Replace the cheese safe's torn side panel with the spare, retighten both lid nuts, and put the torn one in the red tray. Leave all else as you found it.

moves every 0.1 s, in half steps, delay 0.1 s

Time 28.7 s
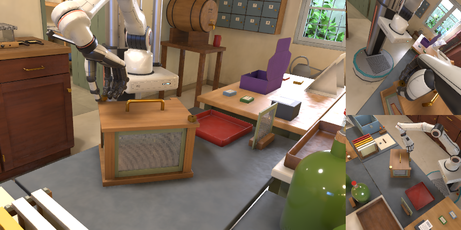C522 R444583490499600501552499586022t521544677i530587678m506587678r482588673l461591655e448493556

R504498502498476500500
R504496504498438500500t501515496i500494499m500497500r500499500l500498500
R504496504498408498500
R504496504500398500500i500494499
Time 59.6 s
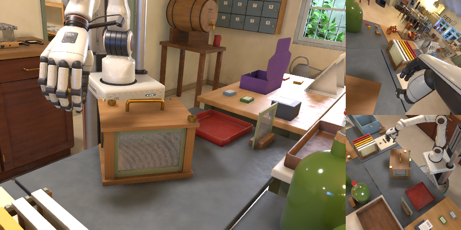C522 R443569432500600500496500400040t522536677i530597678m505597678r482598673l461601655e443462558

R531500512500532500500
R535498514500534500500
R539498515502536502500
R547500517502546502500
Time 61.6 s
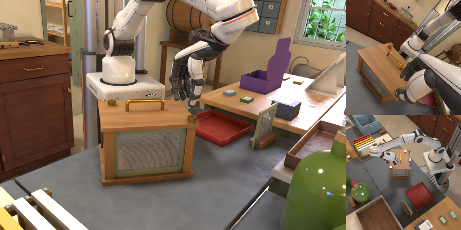C522 R516569457497600499448499585040t522536677i530597678m505597678r482598673l461601655e482493516

R519522509502532494500
R508518505500516494500
R502514502500506494500
R500506502
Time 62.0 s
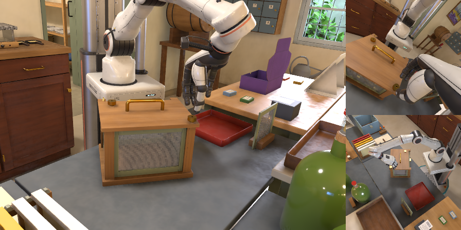C522 R522574459498600499473500596040t522536677i530597678m505597678r482598673l461601655e481495514

hold
hold
hold
hold
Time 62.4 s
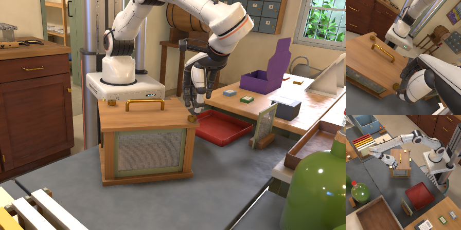C522 R522575459500600500473500596040t522536677i530597678m505597678r482598673l461601655e481495514

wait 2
R496498502
hold
R498498502
hold
R498502500
R496508498
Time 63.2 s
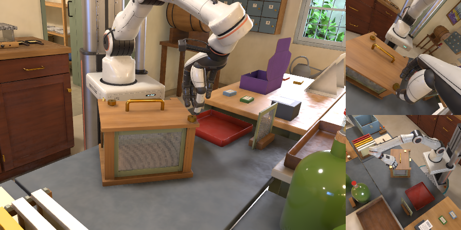C522 R522575459500600500473500596040t522536677i530597678m505597678r482598673l461601655e481495514

R496518494
R495528492
R495530492
R496524496
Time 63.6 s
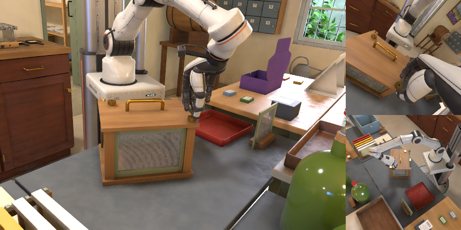C522 R521579458500600500473500596040t522536677i530597678m505597678r482598673l461601655e481497512

R498516500
R498510502
R498506502
hold
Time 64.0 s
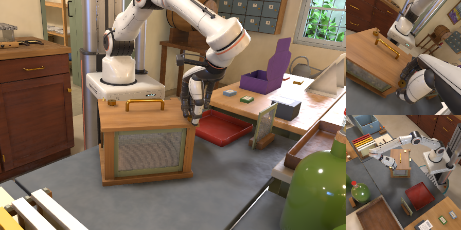C522 R521584457500600500473500596040t522536677i530597678m505597678r482598673l461601655e481498511

hold
R496494502
R496488504t500503500i500497500m500497500r500497500l500497500
R496488504t500509500i500491500m500491500r500491500l500492500
Rt500512500i500487500m500488500r500488500l500488500
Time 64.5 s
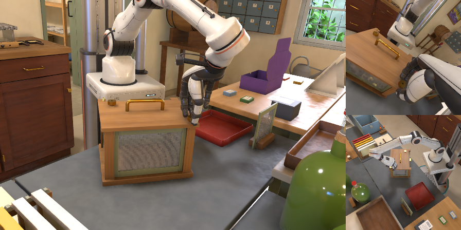C522 R521583457500600500473500596039t522537677i530596678m505597678r482597673l461600655e481497512

Rt500501500i500498500m500499500r500493500l500493500
Rt500506498i500497498m500499499r500494500l500494500
Rt501513496i499494497m500498498
Rt502523493i499487496m500492497r500496500l500496500
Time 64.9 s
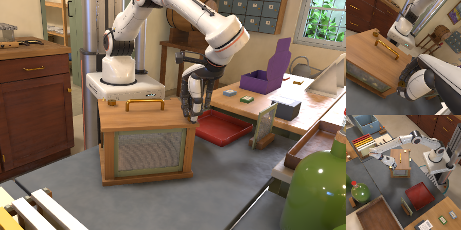C522 R521582457500600500473500596024t522544676i530588678m505590678r482587673l461589655e481497512

hold
R498498504500494500500m501494499
R500500504500462500500
R502500502500424500500
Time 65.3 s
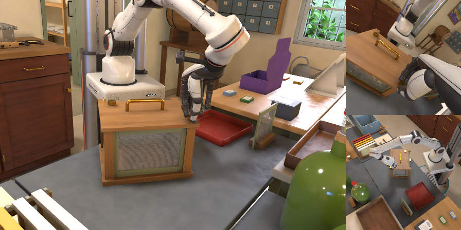C522 R520582457500600500471500596017t522548676i530584677m505587677r482583673l461585655e481497512

R502502502500404500500t501520494m500495498
R502502504500400500500t500520494
R502502506500396502500
R500502506498396502500
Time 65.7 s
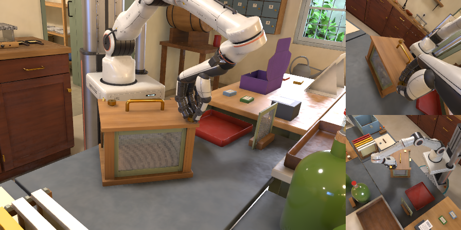C522 R521582456501600500419501558016t524548676i530584677m505586677r482583673l461585655e487494519

R499502508498396502500
R497502508500396502500t498520494
R495502508500398502500
R495502508500396500500
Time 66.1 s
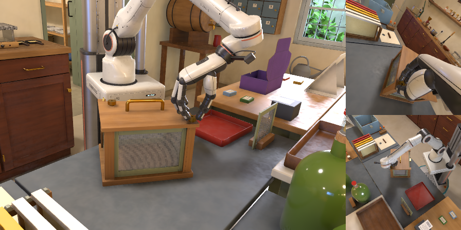C522 R522582456501600500401501484016t525548676i530584677m505586677r482583673l461585655e484481533

R493502508498398500500t496520493m501497499
R492502507498400500500
R492502507498402500500
R490502507500404500500
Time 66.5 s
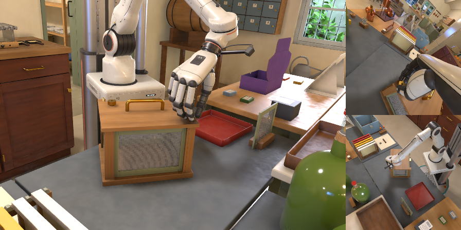C522 R523582457500600500441500419016t524548676i530584677m506586677r482583673l461585655e471469547

R488502505500414500500
R488502505498424498500
R488502505500436498500t495518494m500495498
R488502503500446498500
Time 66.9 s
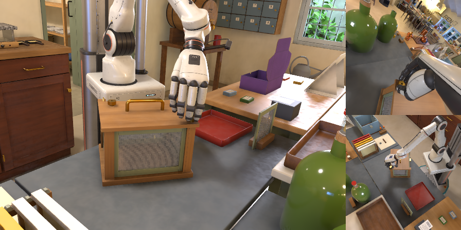C522 R524582458499600500503500400015t524549676i530585677m506587678r482583673l461585655e459464556

R488502501500456498500
R488502501500462498500t495512496i499491498m500495498
R488504499500468498500t494506498i500494498m500496498
R490504499500474498500t495501500i500496499m500497499
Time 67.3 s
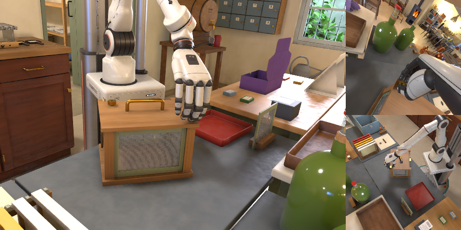C522 R523582459500600500538500408015t523551675i530586678m506588678r482583673l461585655e454463558

R490502499500476500500t496500500i500497499m500498499
R490502499500476500500
R492504499500476498500
R492502499500476498500
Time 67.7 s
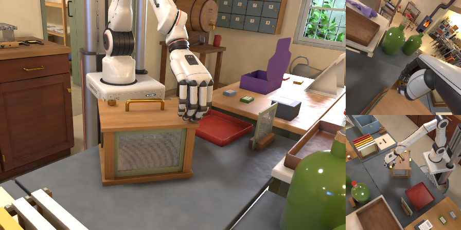C522 R523582459499600500555500417017t522549676i531586678m505588678r482583673l461585655e453463557

R492502499500474500500
R492502499500470500500i499496499
R494502500500466498500
R494502500500458498500
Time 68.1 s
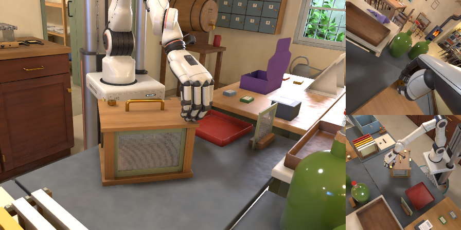C522 R522582459499600500571500430018t520548676i531587678m505587677r482583673l461585655e453463555

R494500500500452498500
R494500500500442498500
R494500500500434498500
R494502500502422498500t500502499m501500500
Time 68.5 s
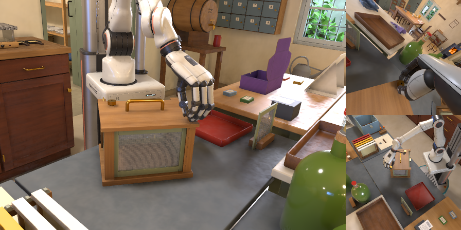C522 R522582459499600499591500459018t520548676i530588678m505587677r482583673l461585655e454465549

R494500498502410498500
R494500498502402498500t501503500i500494499m500499500r500499500l500499500
R494502498502400500500
R494502498502400500500t500501500i500498499
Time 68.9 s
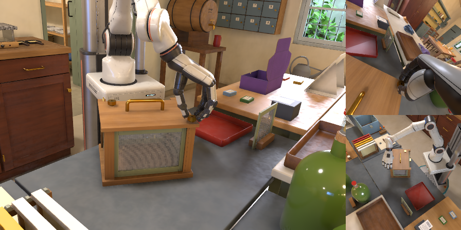C522 R521582459500600498597500525017t520548676i530586678m506587677r482582673l461585655e458472533

R496504498502400500500t500500499i500501500m500501500r500501500l500501500
R496504498504426502500t500498499i500502500m501502500r500502500l500502500
R498504500504468504500t500498500i500503500m501503500r500503500l500503500
Rt499497500i500503500m500503500r500503500l500503500
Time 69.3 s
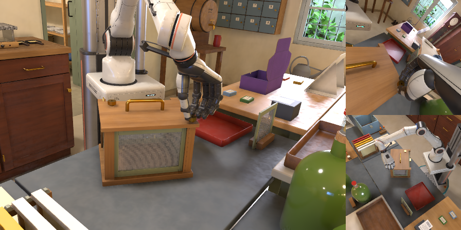C522 R520582458501600499559500581018t520548675i531588678m506587677r482583673l461585655e466483518

Rt499496500i500504500m500504500r500504500l500504500
Rt500489500i500509500m500510500r500512500l500512500
Rt501490501r500512500l500513500
Ri499505500m500505501r500510500
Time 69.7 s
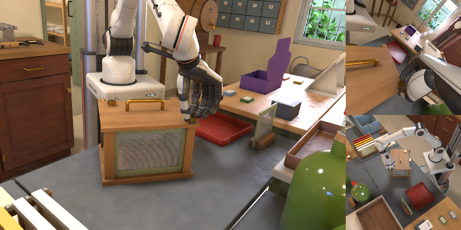C522 R520582458500600500556500583030t520542676i531593678m506593677r482589673l461592655e467485517

R498498502500510500500
R500498502500548500500t501499500
R500496504500586500500
R500492504500602500500
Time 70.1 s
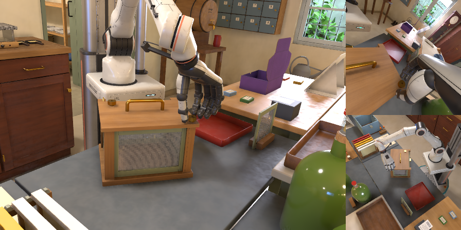C522 R521582458499600500569501573042t521535676i530598678m506598678r482599673l461601655e465482519

R500492504498606498500
R500494504496600498500
R498496504496596500500
R500496502496584500500
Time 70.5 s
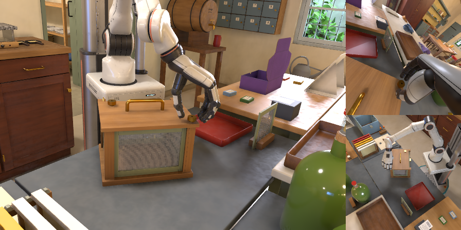C522 R521582459499600501600501505042t521535676i530598678m506598678r482599673l461601655e457470536

R500496504496572500500
R500498504496562500500
R500498504496552500500
R500498502498544500500
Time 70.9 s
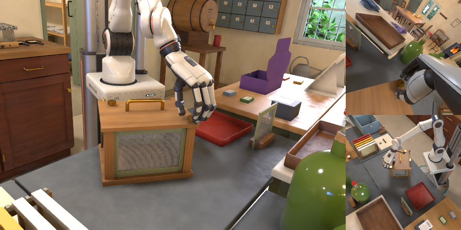C522 R521582459500600501586501450042t521535676i530598678m506598678r482599673l461601655e454465550

R500496502498538502500
R500498502498532502500
R500496500498528502500
R500498500498526502500
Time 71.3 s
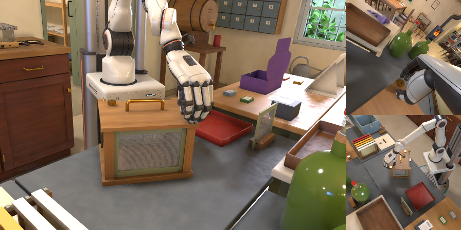C522 R522582459500600501567501426042t521535676i530598678m506598678r482599673l461601655e453463555

R500498500498526502500
R500500502498526502500
R500498502498526502500
R500498500500526502500
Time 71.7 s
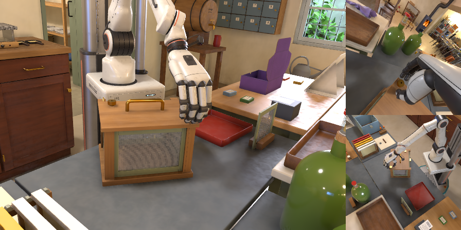C522 R522582459500600500551500414042t521535676i530598678m506598678r482599673l461601655e453463557

R498498500500528502500
R498500500500532502500
R500498500498538502500
R500498500498548502500
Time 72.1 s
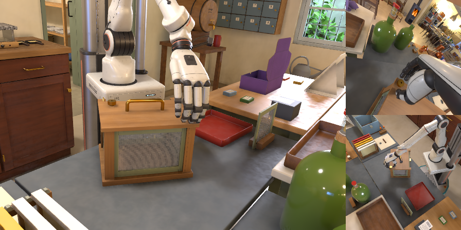C522 R522582459500600501531501405042t521535676i530598678m506598678r482599673l461601655e455463558

R500498500498556502500
R500500500500564502500
R500500498500578502500
R500502500502592504500
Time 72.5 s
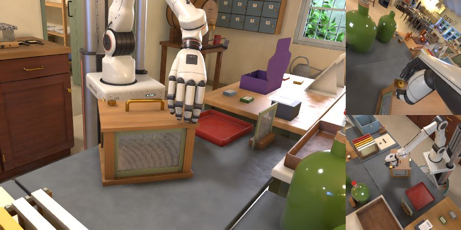C522 R522581458501600500489500401042t521535676i530598678m506598678r482599673l461601655e460464555

R500502500502596504500
R500502500502598502500
R500502500502602502500
R500502502504602502500
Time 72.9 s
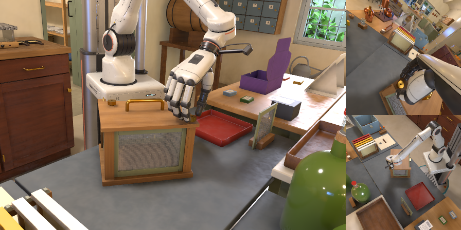C522 R522581457501600499426500433042t521535676i530598678m506598678r482599673l461601655e474471545

R498502502504604502500
R496502502504602500500
R496502502504604500500
R496502502504604500500t500503501i500496500m499496500r500496500l500496500
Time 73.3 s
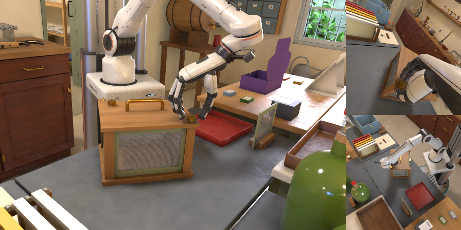C522 R522581457500600498400500506042t521535676i530598678m506598678r482599673l461601655e486484530

R498502502504604498500t500502500i500498500m499499500
R496502502504602496500t500507499i500496499m500497499r500493500l500494500
R496502502502598496500t500504500i500495500m500495500r500496500
R496500502502592498500t500509500i500490500m500489500r500494500l500495500
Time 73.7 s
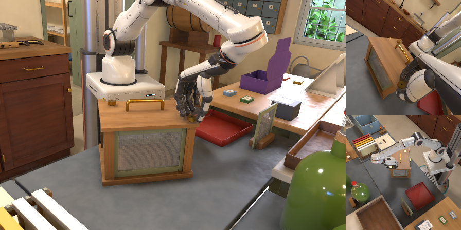C522 R521582457499600499434500575036t521538676i530595678m505596678r482594673l461597655e486496516

R498498502502556496500t500501500i500499500m500499500r500497500
R498498502502522496500t500510498i500496499m500498499r500494500l500494500
Rt501516496i500493498m500496498
Rt501518495i500490497m500493498r500496500l501496500
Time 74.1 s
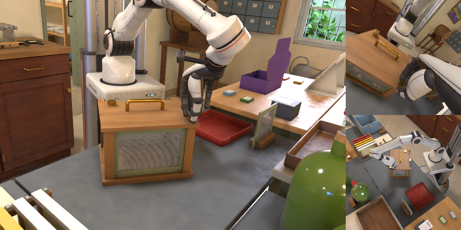C522 R520582457498600499474500596025t522544676i530590678m506591678r482589673l460591655e481497512

R500498504500494496500i500493498
R500498504500462498500t501516495r500498500l500498500
R502500504500422498500
R504500504500404498500
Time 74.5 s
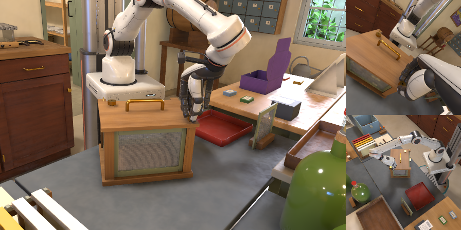C522 R520582457500600499462501593017t522548676i530584676m505588677r482584673l461587655e482497512

R504500504500396500500
R504502506500394502500t498515495
R502500506500396502500
R499500508500396502500
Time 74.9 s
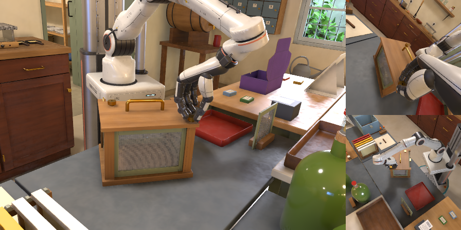C522 R522582456501600500409501542016t524548676i530584677m505587677r482584673l461586655e487491522

R499500508500396502500
R497500510500396500500
R495500510500398500500t496515495
R493500510498398500500
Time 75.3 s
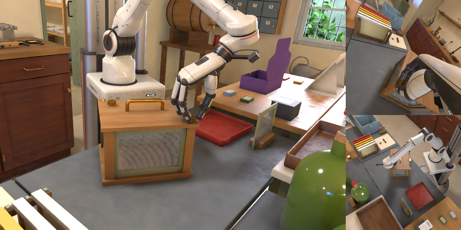C522 R523582456500600500406501465016t525548676i530584677m505587677r482584673l461586655e482478537

R493500508498402500500
R492500507500402500500
R490500505500402500500t494515495
R490500505498412498500
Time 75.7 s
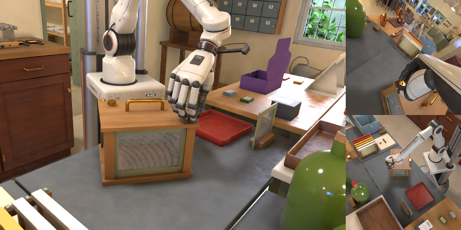C522 R524582457500600500457500410016t525548675i530585677m505587677r482584673l461586655e468467550

R488500505498426498500
R488500505500436498500
R490500503500446498500
R490500501500456498500t494513496i499493498m501494498
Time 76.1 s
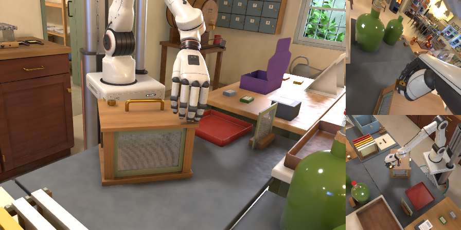C522 R523582459499600500515500401016t524550675i530586677m505588677r482583673l461586655e457463557

R490500501500464498500
R490500499500468498500
R490500499500472498500
R492502499500476498500
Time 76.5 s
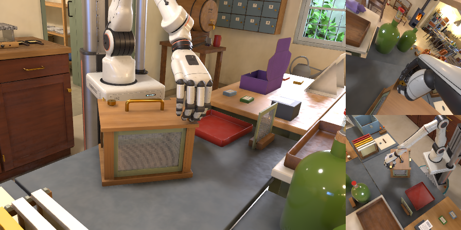C522 R523582459500600500543500410016t523550675i530586677m506589678r482583673l461586655e454463558

R492502499500476500500
R492500499500476500500
R492500499500476498500
R494500498500474498500
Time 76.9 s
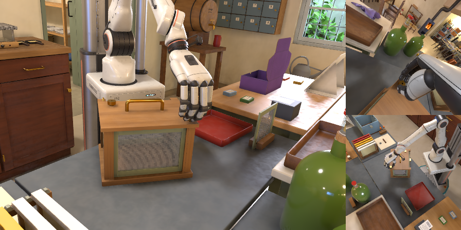C522 R523582459499600500559500419016t522550675i530586677m506589678r482583673l461586655e453463557

R494500498500470500500
R494500498500464500500
R494500498500458498500
R494500498500452498500
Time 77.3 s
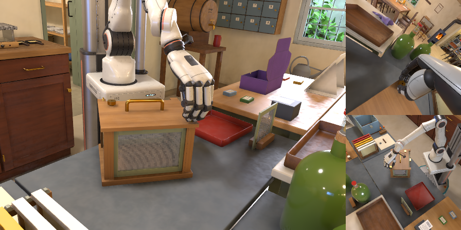C522 R522582459499600500576501435016t522550675i530586677m506589678r482583673l461586655e453464554

R494500496500444498500
R494498496500434498500
R496498496500422498500
R496500494500410496500
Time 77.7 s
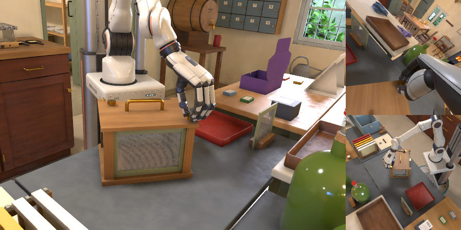C522 R521582460499600499596501472016t521550675i530585677m506589678r482583673l461586655e454466546

R496500494502400496500
R498500494502396498500t498513496m501493497r500499500l500499500
R500500494502396500500t499506498i500497499m500497499
R500500496502400500500t500499500i500501500m499500500r500501500l500501500
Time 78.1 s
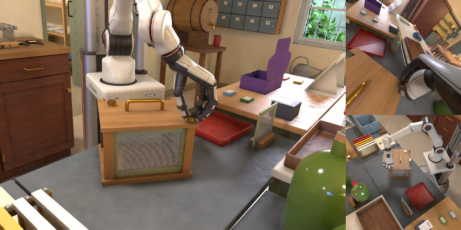C522 R520582459500600499590501543016t521549675i530585677m506589678r482583673l461586655e460475528

R502500496504426500500m500501500r500502500l500502500
R502500498504468500500t499499500i500502500m500502500r500503500l500503500
Rt498498500i500502500m500503500r500503500l500503500
R502500502t498497500i500503500m500504500r500504500l500504500
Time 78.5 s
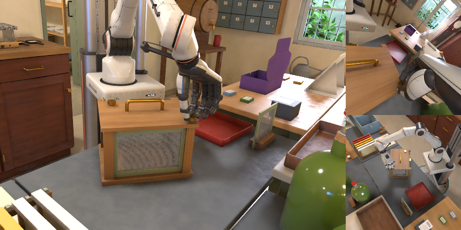C522 R520582458500600500557500582020t523547676i530587677m506590678r482585673l461588655e467484517

Rt498489500i500510500m500508500r500512500l500513500
Rt499487500i500509501m500506500r500512500
hold
Rt501497501i500502501
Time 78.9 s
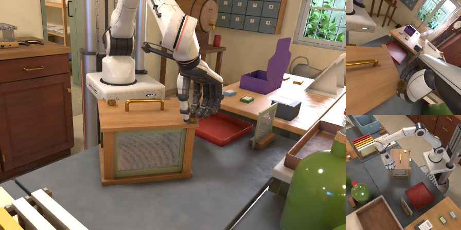C522 R521582458500600500557500582038t521537676i530595677m505597678r482596673l461599655e467485517

R498498502500526500500i500501500
R500498502500568502500
R500494502500596500500t500501500
R500492504498604500500
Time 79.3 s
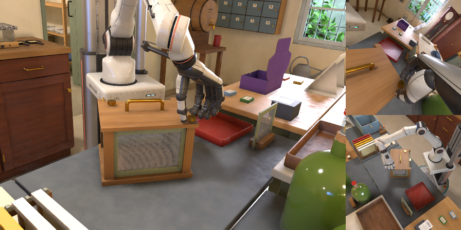C522 R521583458499600501575501567042t521534677i530598678m505598678r482599673l461601655e464481520

R498492504498604500500
R500494504496600498500
R500496502496588498500
R500496504496578500500
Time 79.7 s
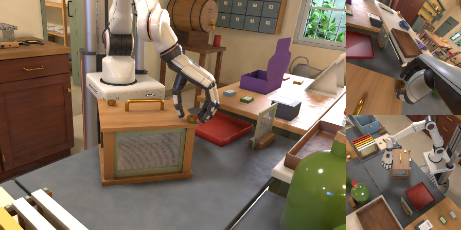C522 R521582459499600502600501496042t521535677i530598678m505598678r482599673l461601655e456469538

R500496504496568500500
R500498502496558500500
R500498502496548502500
R500498502498540502500
